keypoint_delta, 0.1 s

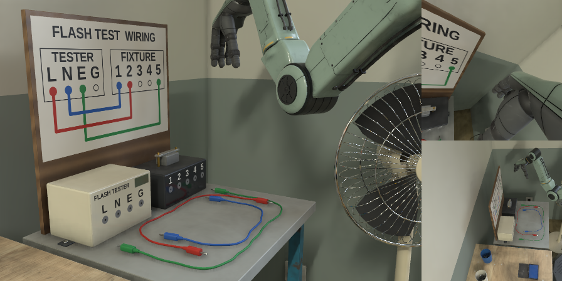R 39 12 1107, 0 100 0, -33 0 94, 115, tips 19 -13 148, 27 125 149, 5 123 150, -16 125 145. Base. Camera 1234, 0 20 98, 100 0 0

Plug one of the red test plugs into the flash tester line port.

R500500500492500524508500477t500500500i494500499m501438469r501436480 B500500500
